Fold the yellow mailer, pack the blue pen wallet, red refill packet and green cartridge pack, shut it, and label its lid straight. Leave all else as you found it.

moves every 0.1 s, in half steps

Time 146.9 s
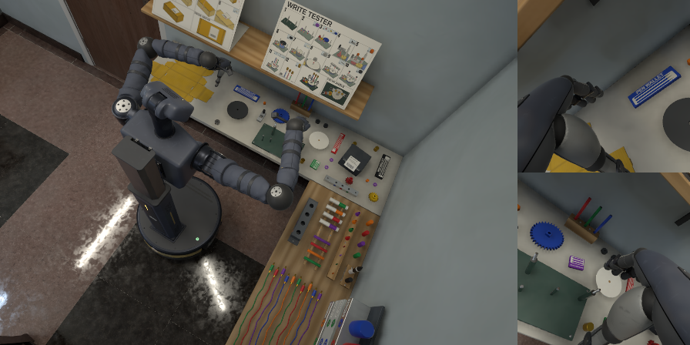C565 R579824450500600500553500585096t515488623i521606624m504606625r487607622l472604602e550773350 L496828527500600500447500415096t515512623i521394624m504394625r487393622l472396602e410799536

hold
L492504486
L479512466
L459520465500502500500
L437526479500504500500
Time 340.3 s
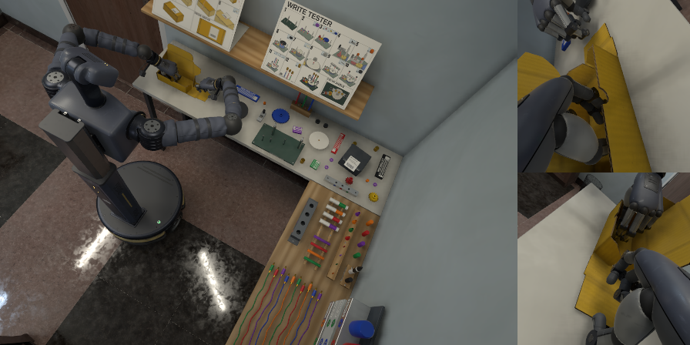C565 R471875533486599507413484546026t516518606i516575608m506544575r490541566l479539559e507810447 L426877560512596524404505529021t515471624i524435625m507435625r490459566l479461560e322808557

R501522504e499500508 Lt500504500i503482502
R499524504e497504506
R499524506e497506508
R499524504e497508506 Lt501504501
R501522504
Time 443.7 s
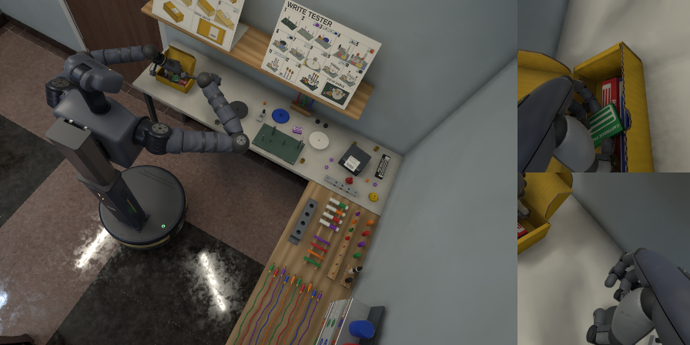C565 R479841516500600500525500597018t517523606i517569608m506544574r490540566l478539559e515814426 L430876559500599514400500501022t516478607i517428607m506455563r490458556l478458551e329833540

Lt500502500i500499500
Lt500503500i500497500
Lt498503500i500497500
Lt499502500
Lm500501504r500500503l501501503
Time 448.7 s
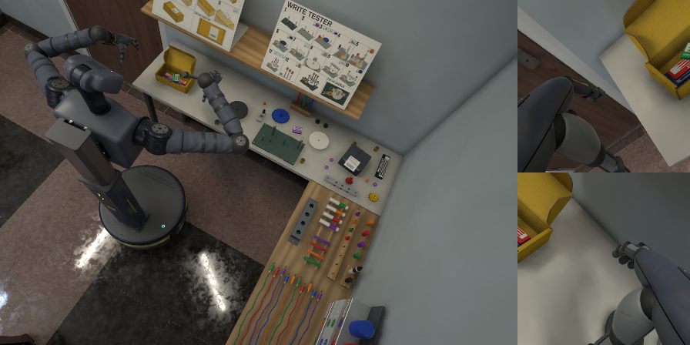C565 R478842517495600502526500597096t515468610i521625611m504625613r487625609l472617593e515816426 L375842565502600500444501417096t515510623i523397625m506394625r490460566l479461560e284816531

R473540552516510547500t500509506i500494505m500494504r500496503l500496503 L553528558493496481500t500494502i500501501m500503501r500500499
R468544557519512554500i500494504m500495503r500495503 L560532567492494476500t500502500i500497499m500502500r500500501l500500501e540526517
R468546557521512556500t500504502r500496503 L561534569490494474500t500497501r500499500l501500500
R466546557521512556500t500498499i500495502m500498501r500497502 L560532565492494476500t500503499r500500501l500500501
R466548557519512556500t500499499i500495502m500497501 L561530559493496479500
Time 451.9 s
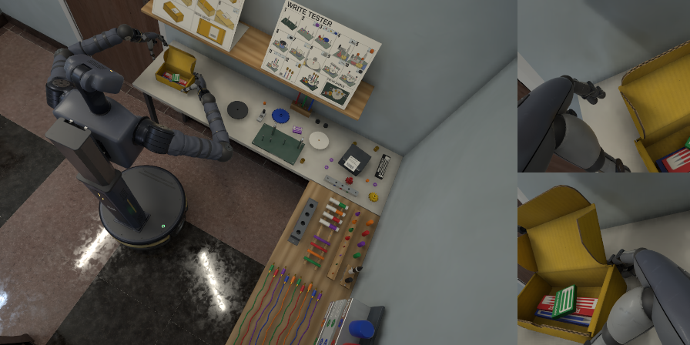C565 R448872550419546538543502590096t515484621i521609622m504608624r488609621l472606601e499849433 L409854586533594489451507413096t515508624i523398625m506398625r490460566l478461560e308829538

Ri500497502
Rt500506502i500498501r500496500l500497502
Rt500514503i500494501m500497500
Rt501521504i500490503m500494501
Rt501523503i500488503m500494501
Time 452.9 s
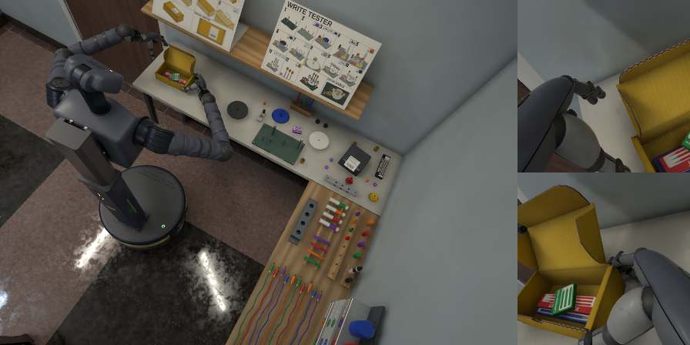C565 R448872550419546538543502590094t515494624i520604623m504603625r488603622l472603603e499849433 L409854586533594489451507413096t515508624i523398625m506398625r490460566l478461560e308829538

L519500493500502500500
Rt500518502i500490503r500498501 L537498486e527496509
L547498484500502500500
L546496481500502500500t500498500i500501500
Ri500488503r500496501 L523488471500504502500t500493502i500503501m500502500r500500499l500500499
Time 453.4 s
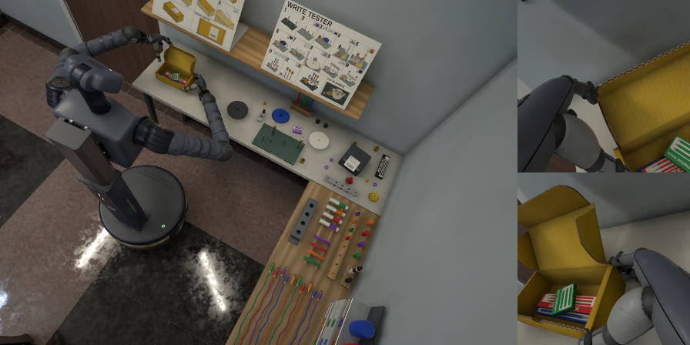C565 R448872550419546538543502590094t515495624i521606623m504603625r488603622l472603603e499849433 L418853582533594488449507414095t515508624i523398625m506398625r490460566l478461560e315829540

L500478464501506504500t500497500i500503500m500503500
L491476456501506506500t500494501i500503501
L494480452501506508500t500487501i500506501m500506500r500500498l501499498
L497486449501506508500t500476501i500511502m500511500r500500497l501499497
L501492447501506508500t501467499i500517502m500515500r500500497
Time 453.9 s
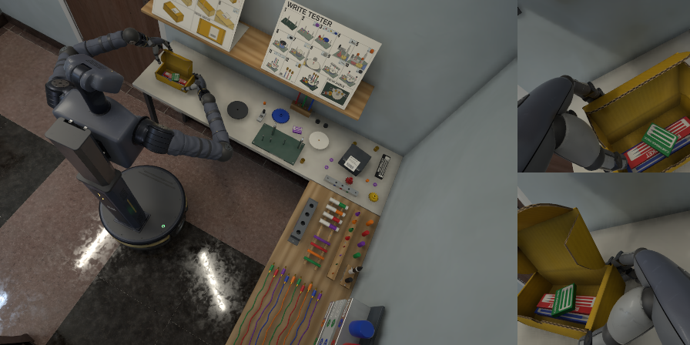C565 R448872550419546537543502590094t514495624i521605623m504603625r488603622l472603603e499849433 L417848570527596487445505417071t515491626i523405627m506406625r490460564l479460557e314827541

L505498446500506510500t501478499i500512501m500510500r500500497l500500498
L509504447500506512500t500518498i501490498m500499500r500500503l500501503
L508510453500504512500t499523499i501498497m500497500r500499503l500500502
L509514461498504512500t499515498i501504497m500503500r500499503l500500502
L507514471496504510500t499509499i500502499m501498500r500500501l500500501
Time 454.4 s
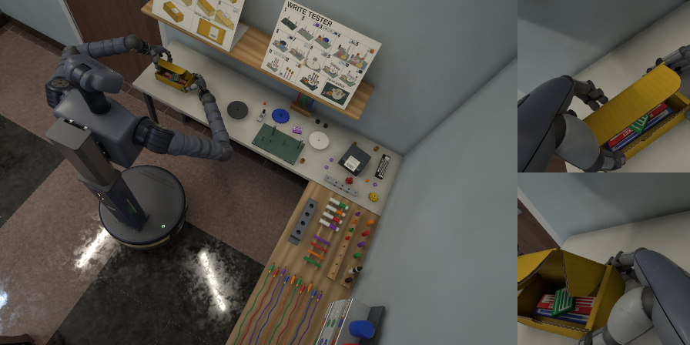C565 R448871550419546537543502590094t514494624i521604624m504602625r488603622l472603603e499849433 L418850557516598487441499419066t515492625i524411625m506411625r490459565l479460558e318827542

L505514481497502508500t500499500i500499500m501500500
Rt502517502 L504514487497502506500t500502500i500499500
L504512490495502503500m500500499
L503510494498498502500t500493500i500504501m500504500
L504506499i500504501r500500498l500500499
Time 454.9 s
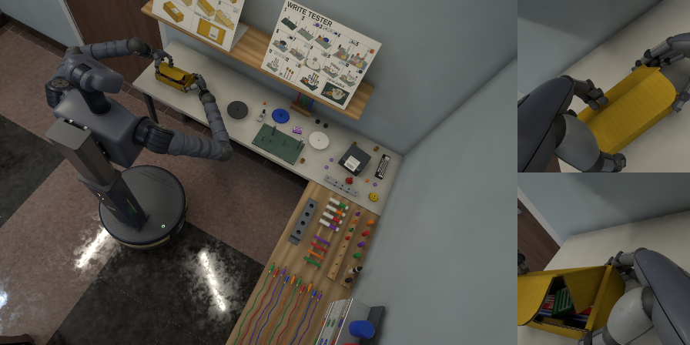C565 R448872550419546537543502590094t515494624i521604624m504602625r488603622l472603603e499849433 L419853554512598484441494420068t515493624i523411625m506410625r490460566l479461559e321828542

L504506501502496500500t500493500i500504500m500505500l500500498
L504504501504496499500t500495500i500504500m500505500r500500498
L504504501504496499500i500503500r500499498e500496502
L504504503504494499500t500495500i500504500m500505500
L504504503505494497500
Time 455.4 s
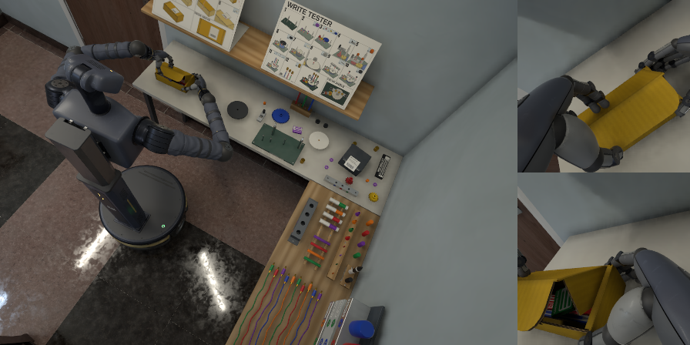C565 R448872550419546537543502590094t515494624i521604624m504602625r488603622l472603603e499849433 L420853554513598488444497417055t515486625i523416626m506415625r490459563l478461557e322827542

L504504503505494497500
L504504503504494499500i500501500
L504506503504496499500
L504508503509498493500
L501512504514498488500
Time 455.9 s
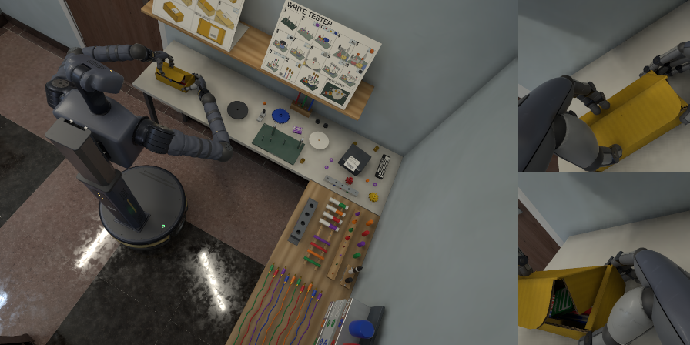C565 R448872550419546537543502590094t515494624i521604624m504602625r488603622l472603603e499849433 L421854555517598495448505415050t514483625i523419626m506418625r490459562l478461557e321829541

L503514507517500485500
L504518511516500487500t501494499i500505500m500505500
L507518517
L510518522498500500500i500505500m500505500
Rt501516502m499496501 L510520522493500507500t501493500m500504500
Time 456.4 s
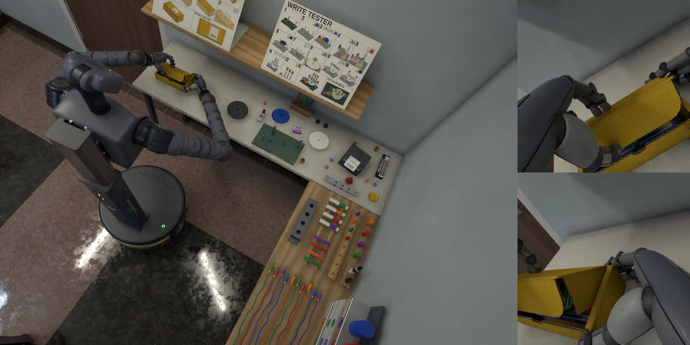C565 R448871550419546538543502590094t515495624i521604624m504602625r487603622l472603603e499849433 L423858559525597504449517416044t515481624i523423626m507422625r490459562l478461557e319833539

L508520515490498509500
L502524502t501493499
L495526491500500500500t501494499i500502500
L493524491
L497520495l501500499
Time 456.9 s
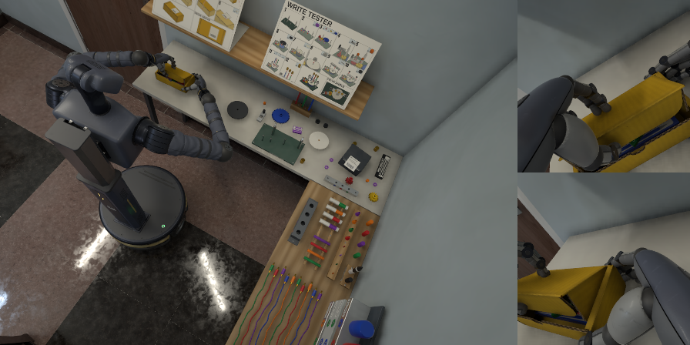C565 R448871550419546538543502590094t515495624i521604624m503602626r487602622l472603603e499849433 L424861559523597503449515415044t515481624i523424626m507420625r490459562l478461557e320834539

Li500502499
hold
hold
L495516495497506504500t500496499i500501500l500500501
L491518490501514504500t500501500i500498501m499503501r499500502l500500502
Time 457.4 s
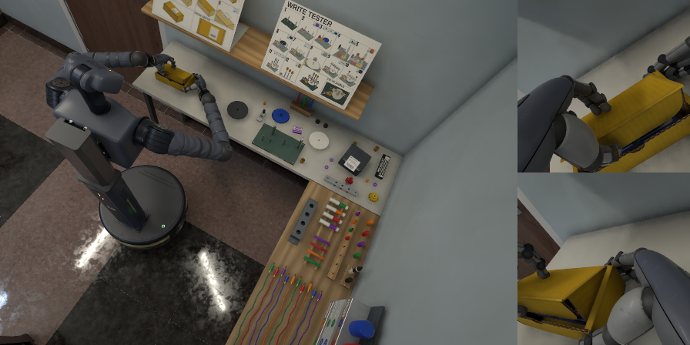C565 R448871550419546538543502590094t514494624i521604624m503602626r487602622l472603603e499849433 L423862559523597504446516417046t515482624i524424625m507419625r491459562l479461557e319834539

R500500502500500500500 L490520490503516505500t500503500i500497501m499502501r500501503
L492518488501516504500t499505500i500496500m500501500r500501503l500500502
L492516488499512506500i500497500
L492514486495506507500t500505500i500496500m500501500l500500501
L492512485492502509500i500497500m500502500
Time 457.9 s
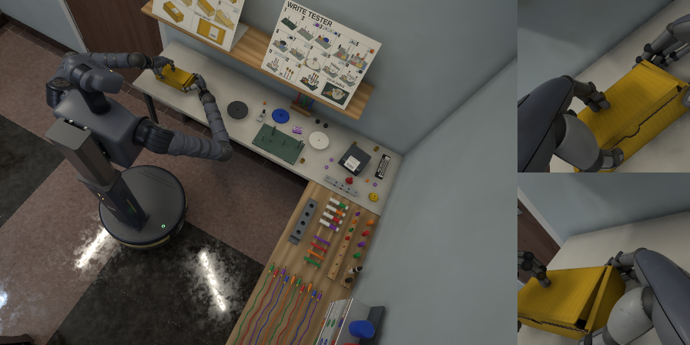C565 R448871550419546538543502590094t514494624i520604624m503602626r487602622l472603603e499849433 L421864556520598504438516423059t515489625i524418626m506412625r490460566l479461559e316834538

L493512483490500509500t500503500i500497500m500503500
L493518483490498509500m501506500e504496503
Rt500516502m501497500 L492524485m501510500
L494530487m500512501
L494534487m500515501
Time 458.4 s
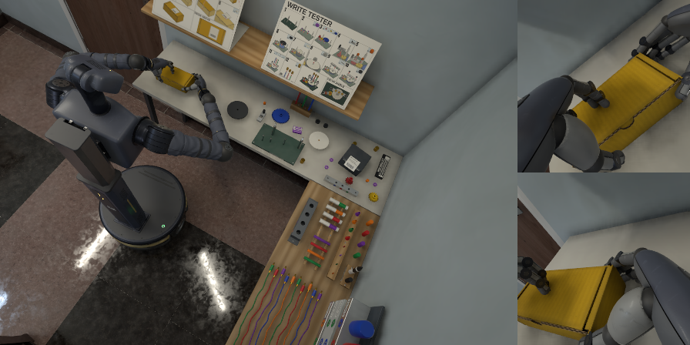C565 R448871550419546537543502590094t514494624i520604624m504602626r487602622l472603603e499849433 L419866553517599503439513422065t515491624i524416626m506406625r490460566l479461559e316833539

Lm500517500
L495526491m500519500
Lm500520500
Lm500519500
Lm499518500
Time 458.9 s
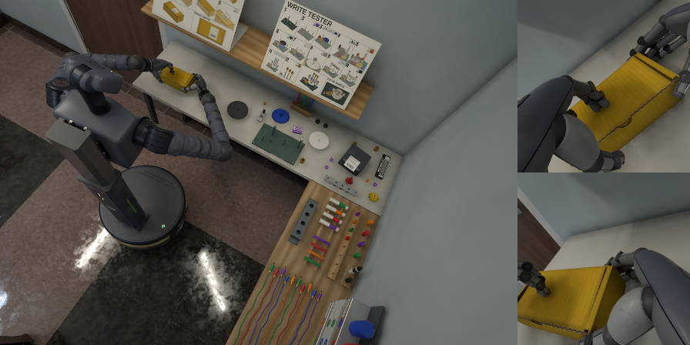C565 R448871550419546537543502590094t514494624i520604624m504602626r487602622l472603603e499849433 L419866553518598503439514422061t515491624i524416626m507415624r490460566l479461559e315834538

hold
Rt501512502i500492502m500498501
Rt500504501i500497501m500499500r500499500
R499500504500502500500t500499500i500501500m500501500r500501500l500501500 L494524497m499508501
R499500506t500499500i500502500m500502500r500503500l500502499 Lm499505502
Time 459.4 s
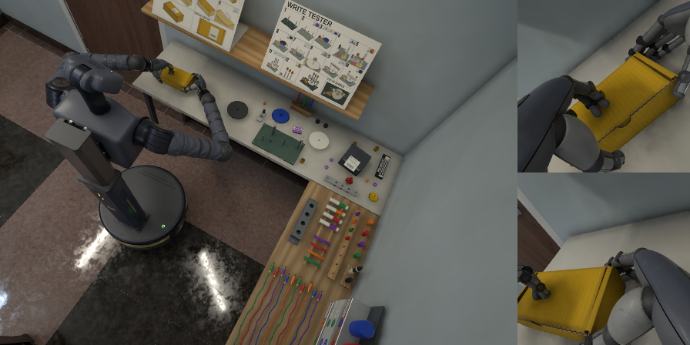C565 R448871550419545538543502590096t513491623i520605624m504602626r487602622l472602603e498849433 L419866553517598503438513422057t515491625i524416626m506423624r490460566l479461559e315834538

R499502506500502500500t501498500i500503500m500504500r500504499l500503498 L496522497m499503502
R499502506t501498500i500503500m500505499r500505498 Lm500500503
R501502504500502498500t502491496i500508495m500512494r500509495l500508494 L496518499m500498503
R517498495495502491500t503489495i501510494m500509495r500509495 L496502499m500496503
R535488484491500484500t503491495i501510494m500505498r500505497l500506496 L492482501493500505500t500496500i500503500m500498502
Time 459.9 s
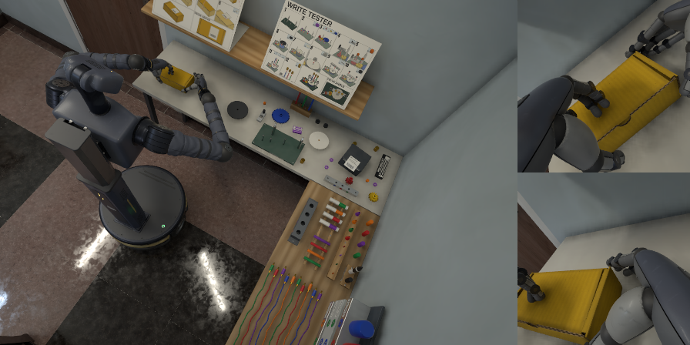C565 R451871550422550538545502589096t515479619i521613621m504614621r487614617l473608600e499849432 L419865552516599501438510422057t515491625i524416626m506422626r490460566l479461559e316833539

R548466478491500482500t501498499i501505497r500501500l499503498 L466460508495498505500t500495500i500501500m500499500
R547446472491498482500t500502500i500502498m500499500l499503498 L438442516497496506500t501486499i500506499m500505498r500499498l500500498
R543434461489494472500t499503501i500501499 L417446520499496508500t501479497i499510499m500508497r500500497l501500497
R539436452485492459500 L409454521500496510500t500502500i500501500m500497500r500500501l500500501e428454492
R537444447484490451500 L407458523500496510500l500500502e427454486
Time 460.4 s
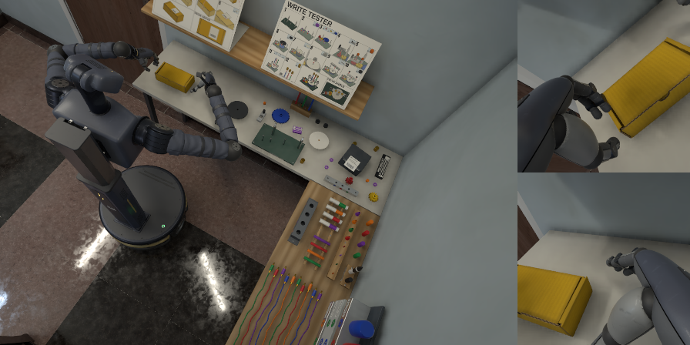C565 R463858541435570530542500591096t515480619i521612621m504613621r487614618l472611597e508835427 L402853556510600500440506420035t516475623i523424625m506426624r490460564l479461558e303824538

R536452443482488448500 L409460523498496510500e426458479
R534456443480486448500 L409460523499496508500e429460474
R532456443480486448500r500501500 L411462521501496508500e436462471
R530458444480486448500 L428468518501496508500
R529460446480488448500 L447476513499496506500
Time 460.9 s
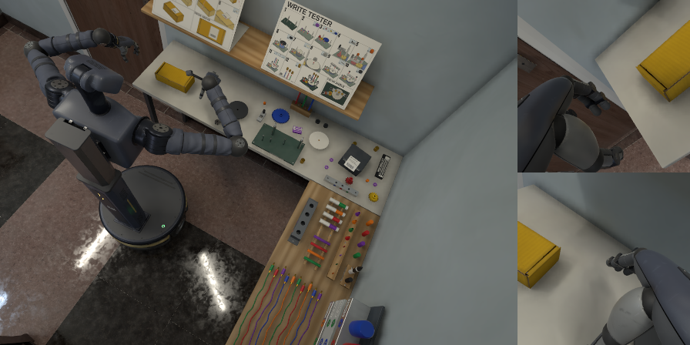C565 R475845522480598508530498595096t515480619i521612622m504613621r487615618l472611597e514820425 L376842562501600500443501418052t515486624i524420626m506420625r490460566l479461560e285813531

R528468454483490457500 L472488507499498504500
R522476465487492467500
R511488482493494483500
R503496494 L502500500
hold
R500500500500500500500 L500500500
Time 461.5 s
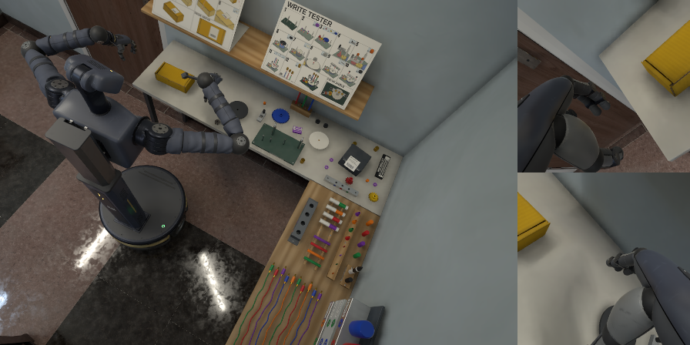C565 R479841516500600500525500597096t515480619i521612622m504613621r487615618l472611597e515815426 L374841563500600500444500417052t515486624i524420626m506420625r490460566l479461560e282812530

hold
Rt500501501i501503499r500498500
Rt500503502i502498500m501498501r500477503l500492505
Rt500505503i502495502m502496503r501443491l503463509
Rt501506503i502494503m502494504r502432460l506434490
Rt501505503i501496502r502456450l506442463
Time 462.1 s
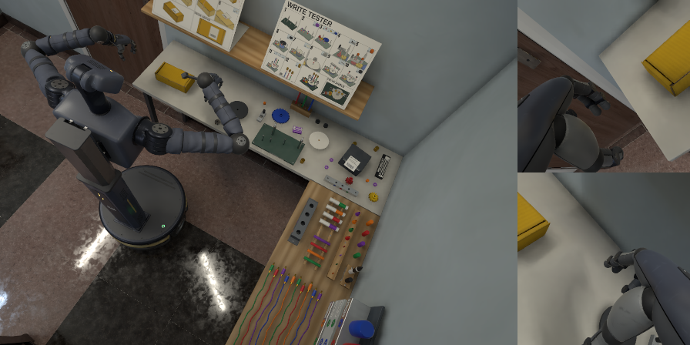C565 R479841516500600500525500597096t515486622i523608623m506608624r489545593l472553599e515815426 L374841563500600500444500417052t515486624i524420626m506420625r490460566l479461560e282812530

Rr502484465l509471457
Rr501498488l502495474
Rm500499500r500500497l500499492
Rr500500498l500500498
Rr500500498l500500498 B499500497
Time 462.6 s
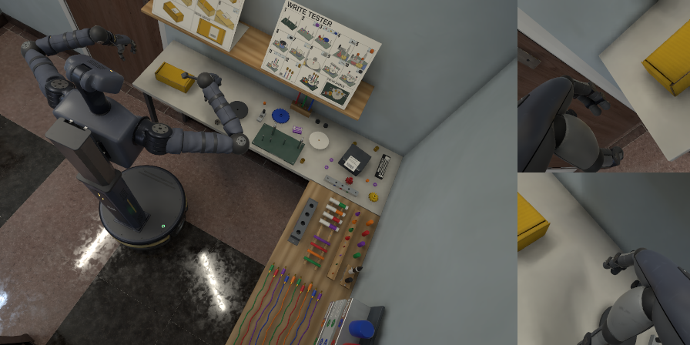C565 R479841516500600500525500597096t516488623i523606624m506606625r490540570l479539563e515815426 L374841563500600500444500417052t515486624i524420626m506420625r490460566l479461560e282812530

Rr500500498l500500498 B498500492
Rr500500498l500500498 B496500486
Rr500500498l500500498 B494500480
Rr500500498 B492500475
B491500470
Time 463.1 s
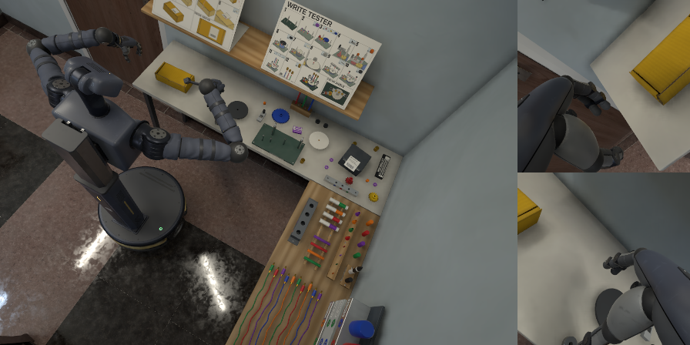C565 R484841506500600500531500595096t515488623i523606624m506606625r490540566l479539560e514815415 L382841560500600500438500421052t515486624i524420626m506420625r490460566l479461560e288812533

B490500465
R500500498 L502500500 B488500460
B486501455
B485501450
B484501446
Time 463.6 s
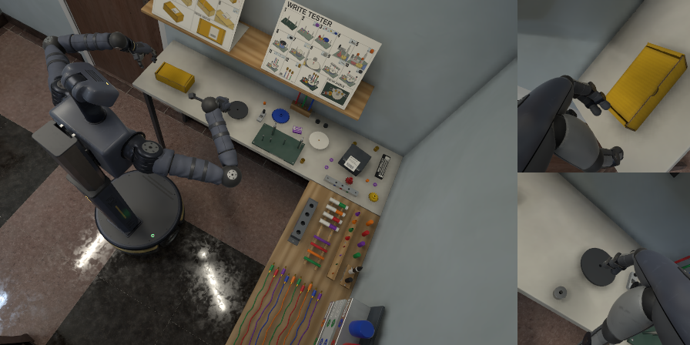C565 R492841479500600500547500588096t515488623i523606624m506606625r490540566l479539560e507815387 L402841551500600500426500433052t515486624i524420626m506420625r490460566l479461560e303812540

B483501442
R500500500 L500500498 B482501438
B480501434
B479501431
R498498498 B478502428
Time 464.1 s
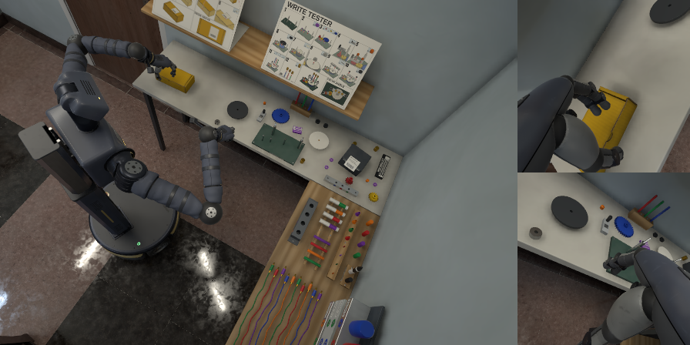C565 R497841439500600500568500574096t515488623i523606624m506606625r490540566l479539560e488815348 L427841531500600500411500454052t515486624i524420626m506420625r490460566l479461560e327812545

L500498500 B478502425
B477502423
R500500500 B476502422
B475502420
L498500500 B475502418
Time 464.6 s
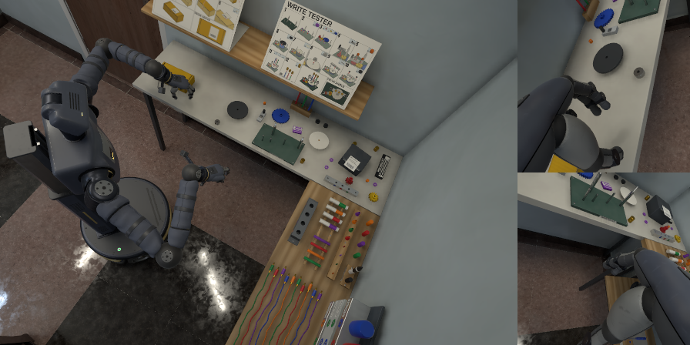C565 R488841391500600500587500550096t515488623i523606624m506606625r490540566l479539560e453815306 L449841499500600500402500483052t515486624i524420626m506420625r490460566l479461560e358812543

B475502417
B475502416
B475502416
B475502416
B475502417
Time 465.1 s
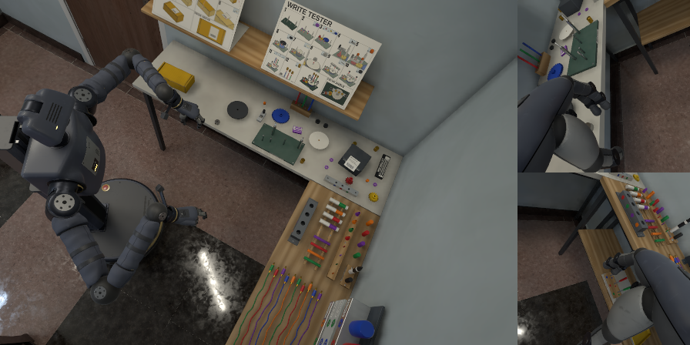C565 R466841349500600500597500523096t515488623i523606624m506606625r490540566l479539560e402815276 L460841464500600500401500512052t515486624i524420626m506420625r490460566l479461560e389812531

B475502418
B476502419
B476502420
B476502421
B477502424
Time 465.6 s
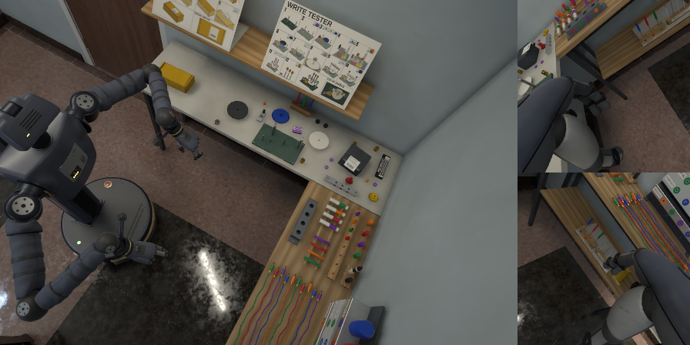C565 R427841311500600500599500488096t515488623i523606624m506606625r490540566l479539560e347815264 L460841421500600500411500545052t515486624i524420626m506420625r490460566l479461560e414812510

B478502427
B479502430
B480502433
L500500502 B481502437
B482502441
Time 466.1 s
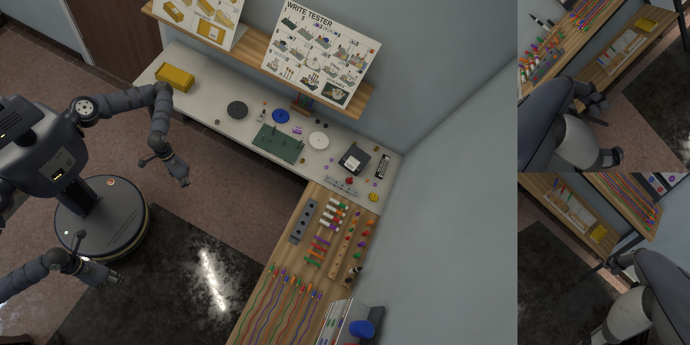C565 R389841292500600500593500463096t515488623i523606624m506606625r490540566l479539560e299815268 L450841390500600500425500567052t515486624i524420626m506420625r490460566l479461560e429812487

B483502445
B485502449
B486502454
R502500500 B487502459
L502500502 B489502463
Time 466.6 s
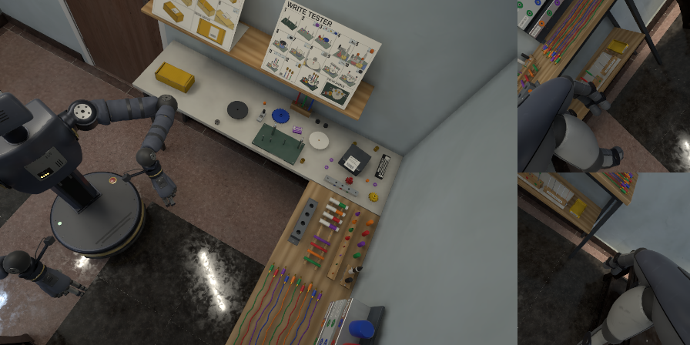C565 R360841285500600500584500446096t515488623i523606624m506606625r490540566l479539560e266815278 L438841370500600500439500579052t515486624i524420626m506420625r490460566l479461560e435812469

B491502468
R502500500 B492501473
B494501478
B496501483
R502500500 L502500502 B497501487
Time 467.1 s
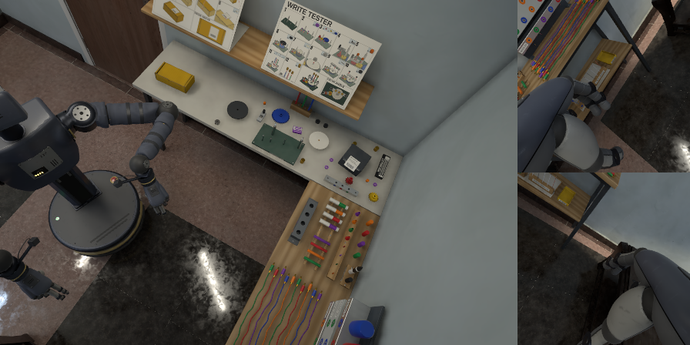C565 R347841284500600500580500439096t515488623i523606624m506606625r490540566l479539560e251815286 L432841362500600500446500584052t515486624i524420626m506420625r490460566l479461560e437812459

B498501492
B501501499
L500500500 B507501506
B513501511
B520501515
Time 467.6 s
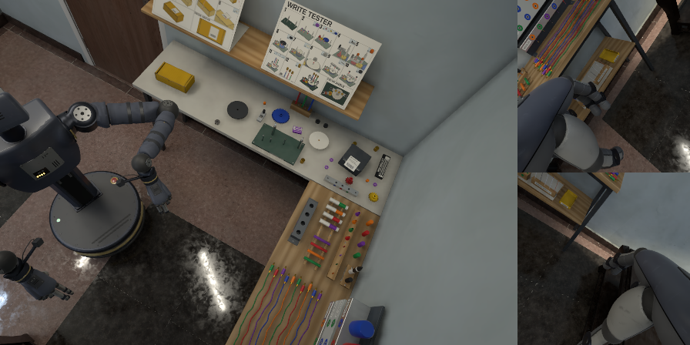C565 R353841283500600500582500442096t515488623i523606624m506606625r490540566l479539560e255815283 L436841364500600500443500582052t515486624i524420626m506420625r490460566l479461560e438812461

R504502499 B526501519
B532501523
L502500500 B537502529
B542502535
R504500501 B547502539
